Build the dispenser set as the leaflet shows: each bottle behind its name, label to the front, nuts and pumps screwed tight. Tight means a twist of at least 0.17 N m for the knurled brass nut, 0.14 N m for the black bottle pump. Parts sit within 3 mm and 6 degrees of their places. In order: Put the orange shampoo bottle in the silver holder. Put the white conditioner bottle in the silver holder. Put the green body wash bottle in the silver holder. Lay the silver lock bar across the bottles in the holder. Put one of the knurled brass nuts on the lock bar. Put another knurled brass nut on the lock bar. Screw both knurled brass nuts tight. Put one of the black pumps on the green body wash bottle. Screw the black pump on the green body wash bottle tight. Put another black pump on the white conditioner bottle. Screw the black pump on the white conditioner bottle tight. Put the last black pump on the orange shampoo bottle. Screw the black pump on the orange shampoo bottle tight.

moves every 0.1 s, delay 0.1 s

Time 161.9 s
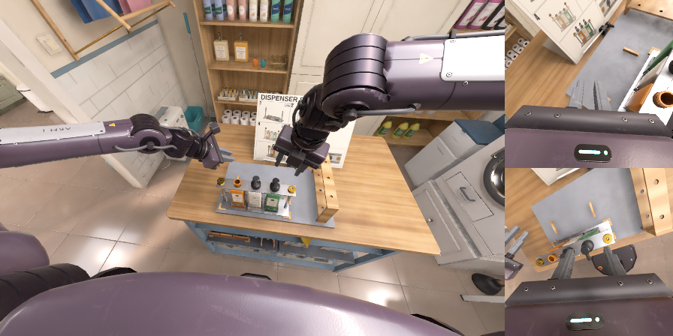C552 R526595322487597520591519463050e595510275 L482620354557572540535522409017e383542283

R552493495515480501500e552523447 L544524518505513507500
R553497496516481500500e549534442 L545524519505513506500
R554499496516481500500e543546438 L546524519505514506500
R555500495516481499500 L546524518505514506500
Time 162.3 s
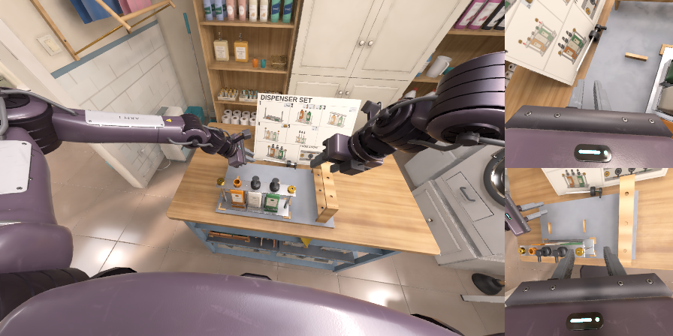C552 R549592320477590537597526497050e620521250 L502632363557575533513531406017e402543302

R555501495517482497500 L546523519505514505500
R553503496518482495500 L544523519505513505500
R552505496518483494500 L541522518505513504500
R551507496518485494500 L533518515504511503500
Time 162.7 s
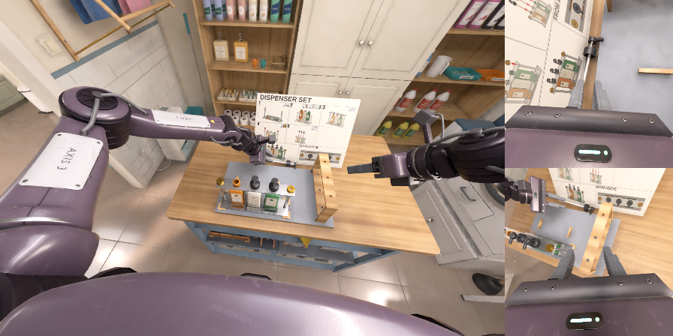C552 R573593319468579552594518531050e629550222 L522643372557578526490538408017e426549313

R548507496518485495500 L522512510503508502500
R539506496515488497500 L511506505502504501500
R526503497511492498500
R514501498506495499500
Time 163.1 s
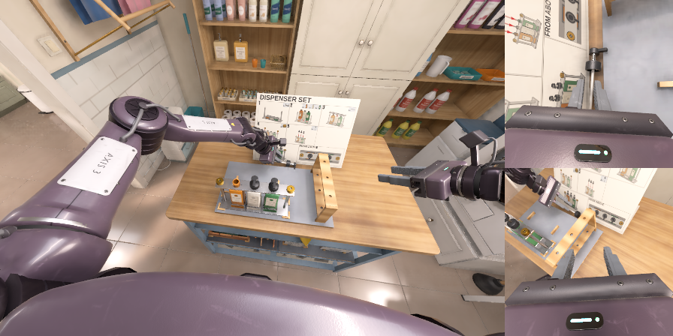C552 R593596318460567563586503551050e623569203 L531648376557579523480541411017e440554316

L498499500
hold
hold
hold
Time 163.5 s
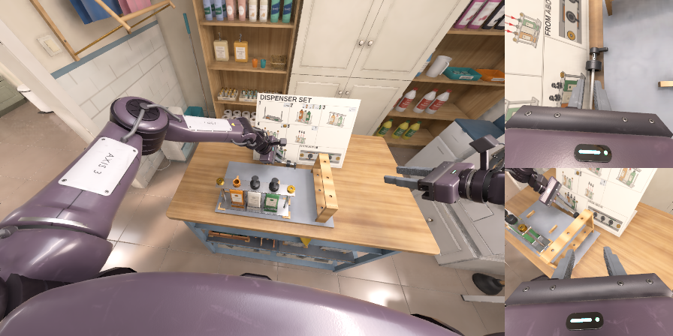C552 R596597318459565564585501553050e623571201 L531648376557579523480541411017e441554315

hold
L498499499
R497498499 L496499499
hold
hold
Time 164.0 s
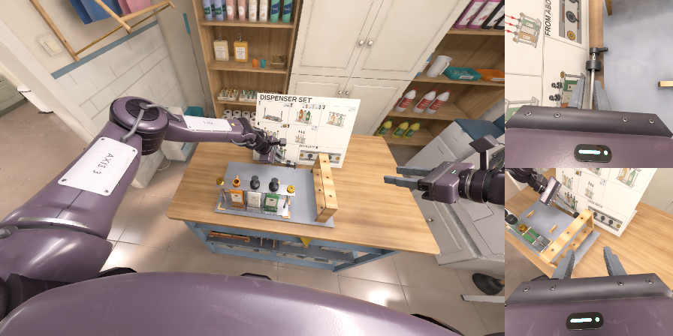C552 R595596318459565564585501553050e623571201 L531648376557579523480541411017e441554316

hold
L500502499
L501505499499500500500
L503508500
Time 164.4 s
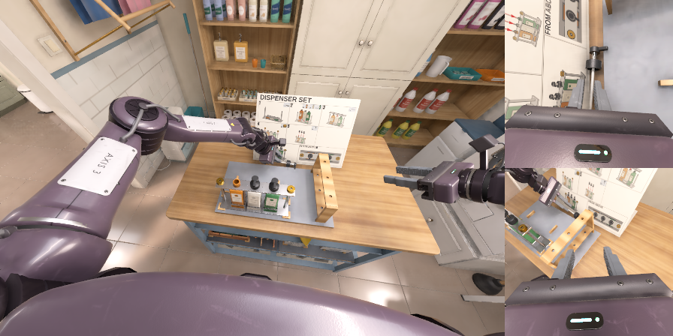C552 R595596318459565564585501553050e623571201 L531648376557579523480541411017e441555316

L503510501499500500500
L503511499
R498499498 L502509500
L501506500
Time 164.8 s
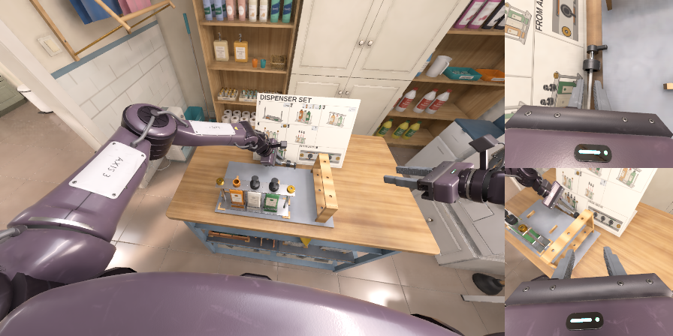C552 R595596318459565564585501553050e623571201 L532653376557579522480539410017e444558315

L500504499500500500483
L500504499
hold
hold
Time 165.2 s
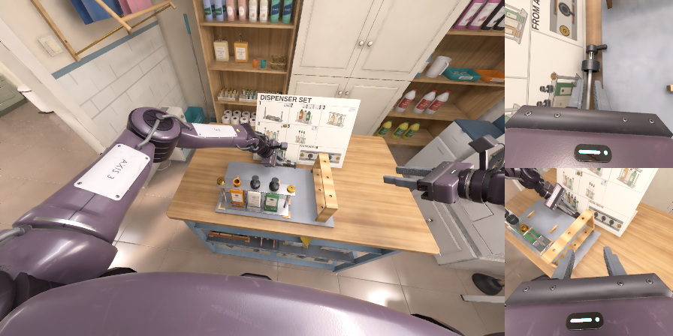C552 R595596318459565564585501553050e623571202 L533654377557579522480540410016e446560316

hold
hold
hold
hold
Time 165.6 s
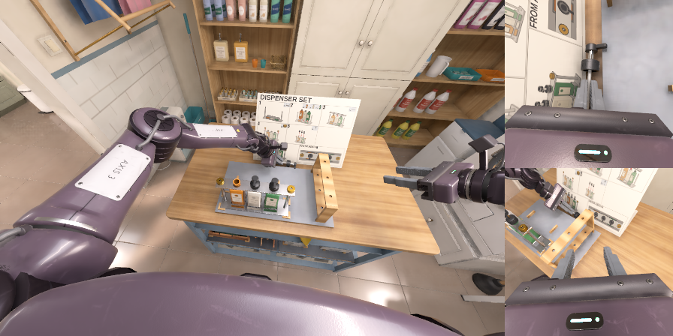C552 R595596318459565564585501553050e623571201 L533655377557579522480539410005e446560315

L499496499
L499491499
L496482496501500499500
L491474491502501498500
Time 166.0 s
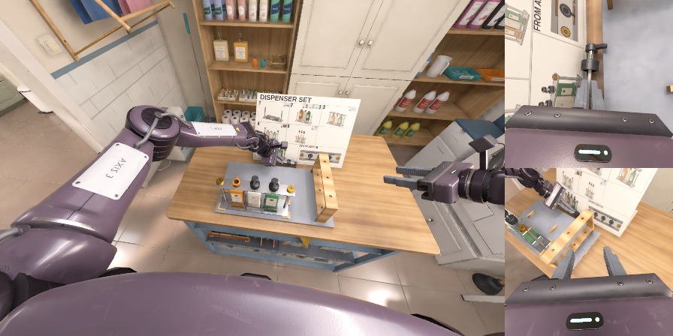C552 R595596318459565564585501553050e622571201 L533652376557579522480539410005e445559315

L485468484501502497500
R497498499501500500497 L479465477500502496500
R491497499500500502500 L476464474500502495500
R482495499498500504500 L476463472500503494500
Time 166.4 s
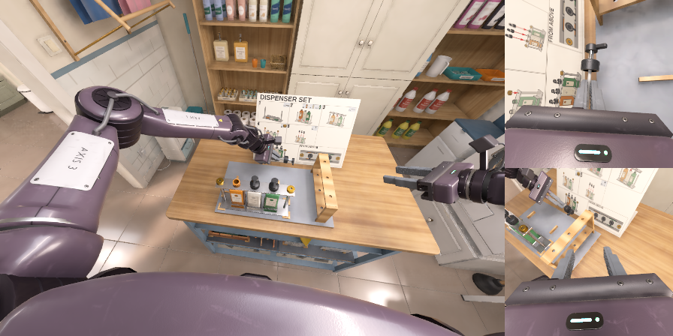C552 R594596318458564565585501553050e622571201 L526638369561576522480542411005e431549315

R468492500495500508500 L476463472499503494500
R455489500494501513500e506494514 L476464472499503495500
R448487499493501515500e506494514 L475464472499503495500
R446486499492500515500e508487517 L475464471499502494500
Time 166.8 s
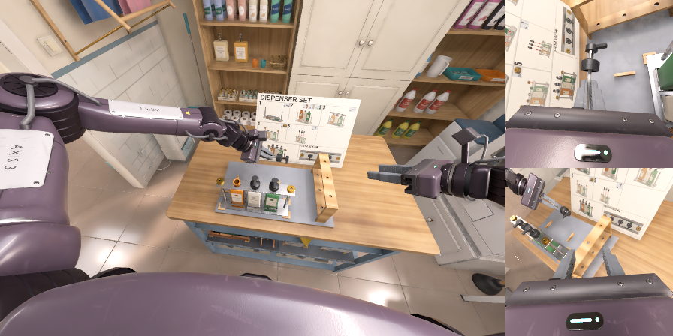C552 R579593318449562560584518552047e624569204 L516622357568571519480543412005e412540308

R445486499492500515500e509478518 L475464471500502494500
R446486499492500515500e509473519 L475464472500503495500
R446487499492500515500e508472521 L475464472499503495500
R446486500492500515500 L475464472499503495500
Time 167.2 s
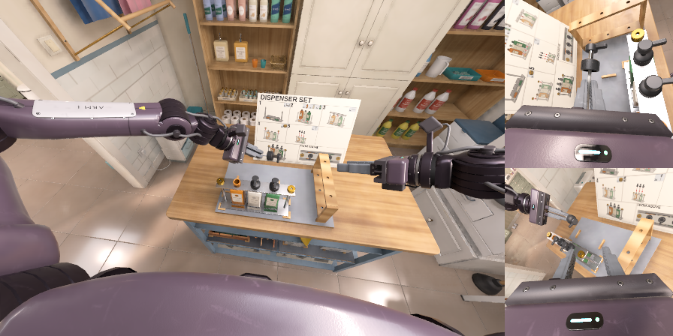C552 R555587318436556552576544548047e628561212 L505606345574565517481545413005e394536295

R445485500492500515500 L475464472499503494500
R446485500491500515500 L475464472499503494500
R445486499491499515500 L476465473499503495500
R446486500491499514500 L479469475499502496500
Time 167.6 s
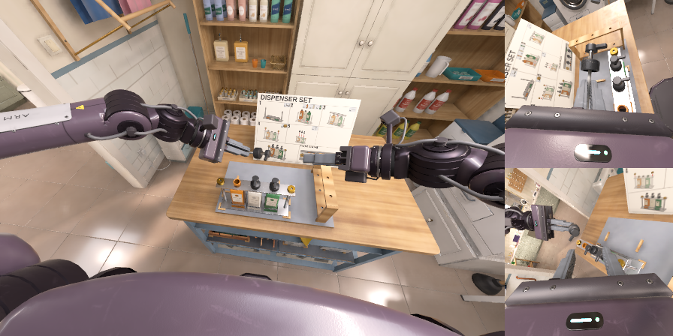C552 R531581318424547544564566540047e630549225 L494590332580558514481546413005e380538278

R449486500491499514500 L485477482499502497500
R453487501492499513500 L490486489499501498500
R465491501494500510500 L496493495
R479494500497500506500
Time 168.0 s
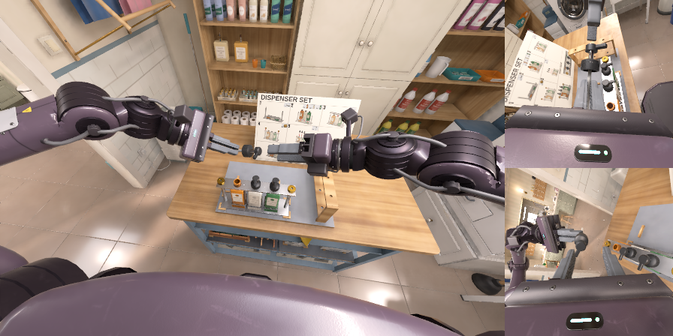C552 R509576319415537537549582530047e628539243 L488582326583555512482546413005e374543266

R492496499499500503500
hold
R500498498
R500499499
